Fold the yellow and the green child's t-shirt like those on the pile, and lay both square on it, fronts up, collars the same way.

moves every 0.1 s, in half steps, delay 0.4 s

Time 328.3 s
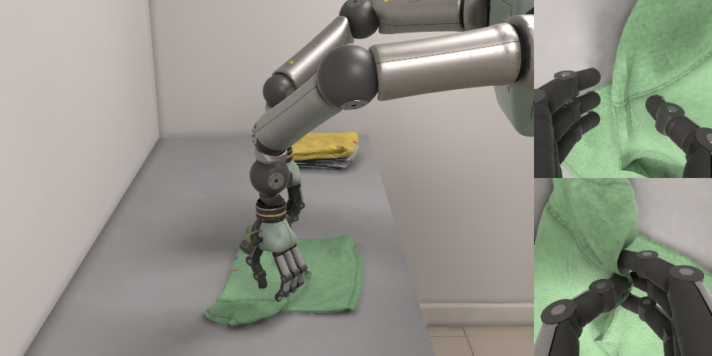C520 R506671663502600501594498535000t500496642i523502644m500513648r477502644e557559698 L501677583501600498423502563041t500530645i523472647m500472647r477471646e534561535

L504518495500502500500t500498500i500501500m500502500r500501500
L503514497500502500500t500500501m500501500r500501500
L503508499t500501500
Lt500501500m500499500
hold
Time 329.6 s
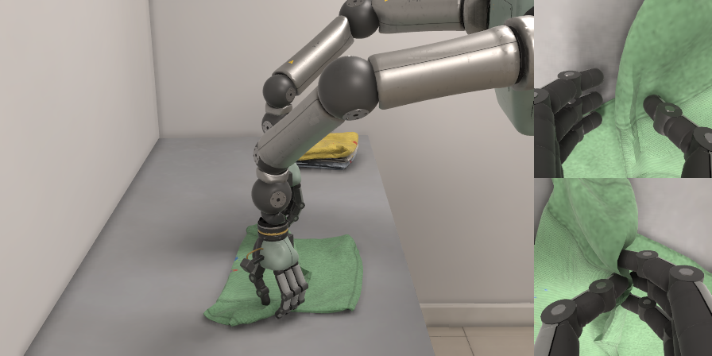C520 R506671663502600501594498535000t500496642i523502644m500513648r477502644e557559697 L502685582501600499425502566034t500526645i523475647m500475647r477474646e534564536

Lt500498500i500503500r500503500
L500498500t500506504i500499502m500499502r500499502
L500498500t500505504i500500502m500500502r500501502
L499498502i500501501m500501501r500502501
Lt500497499i500502499m500502499r500502499
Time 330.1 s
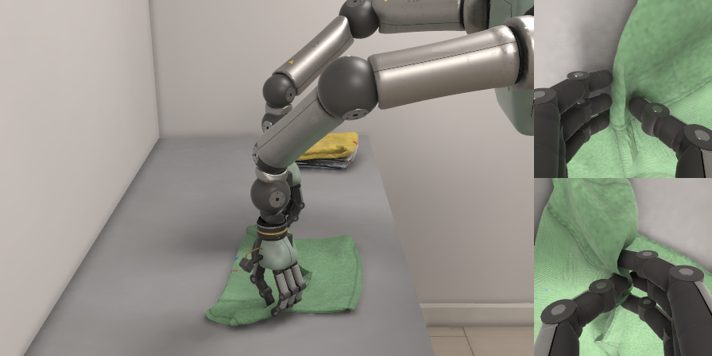C520 R506671663502600501594498535000t500496642i523502644m500513648r477502644e557559697 L502685583502600499425502566012t500513641i523484645m500484645r477482645e534564537

Lt500491497i500505498m500506498r500504498
L500498500t500487495i500507498m500507498r500506498
Lt500490496
L500500500i500504499m500504499
Lt500496499i500503499m500503499r500503500
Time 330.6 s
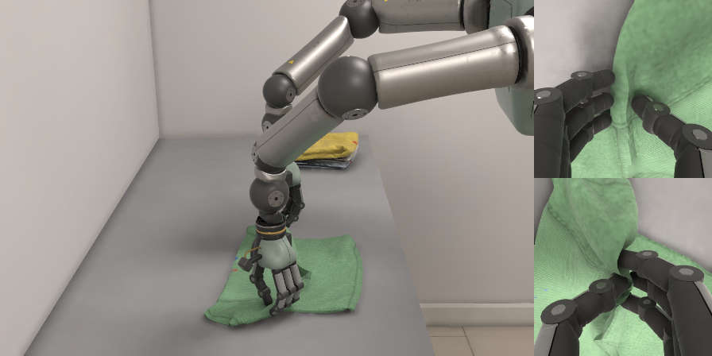C520 R506671663502600501594498535000t500496642i523502644m500513648r477502644e557559697 L501685583502600499425502566013t500516644i523485646m500485646r477484646e534565537

L501498503t500496499m500504499
Li500502500
Lt500495499i500502500m500505499r500502500
L500498500
Lt500495498i500502500m500506499
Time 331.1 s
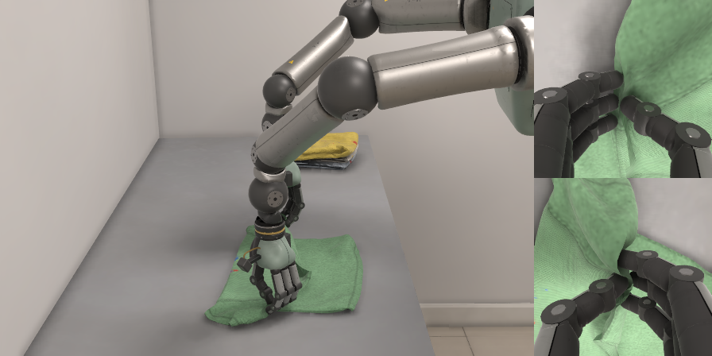C520 R506671663502600501594498535000t500496642i523502644m500513648r477502644e557559697 L501685583502600499425502566000t500506641i523492644m500489645r477490645e534565538

Lt500494498i500502500m500507498r500502500
hold
Li500502500
Lt500494497m500508497r500502499
hold
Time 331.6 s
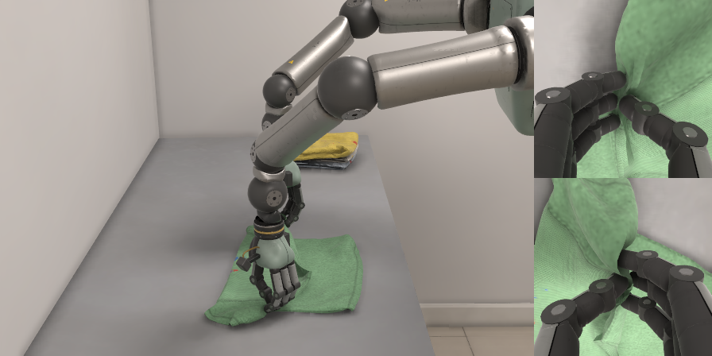C520 R506671663502600501594498535000t500496642i523502644m500513648r477502644e557559697 L500685584502600499425502566000t500505642i523495644m500489646r477493645e534565538

Lt500493497
L503498499
hold
Lt500494497r500501500
L503496499t500497499i500499500m500507498r500500501
L503494499t500503501i500496501m500503499r500497502
L503494499t500509502i500492502m500499500r500493502
L503494499i500494502m500501500r500496502
L503494499t500510502i500493501m500497500r500494501
L502492501t500504501i500497500m500499500r500498500
Lt500505500i500495500m500495500r500495500
L503494499t500502500i500498500m500498500r500498500
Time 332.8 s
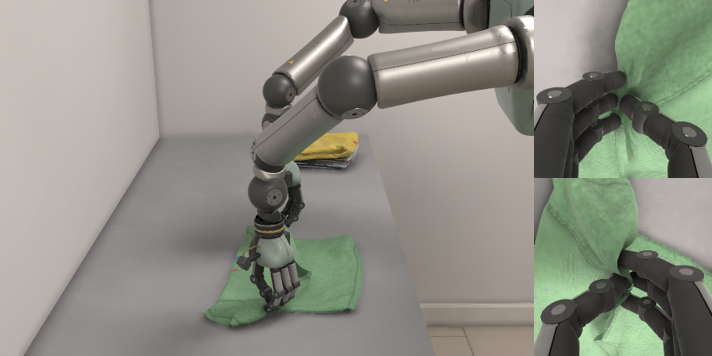C520 R506671663502600501594498535000t500496642i523502644m500513648r477502644e557559697 L500684584502600499425502566003t500509644i523491646m500489647r477490646e534564538

L501488496500496500500t500505500i500496500m500495500r500495500
L500482496500492500500t500502500i500498500m500498500r500498500
L496478492500488500500t500505500i500495500m500495500r500495500
L494476487500486500500t500502500i500498500m500498500r500498500
L489478485500484500500t500504500i500496500m500496500r500496500
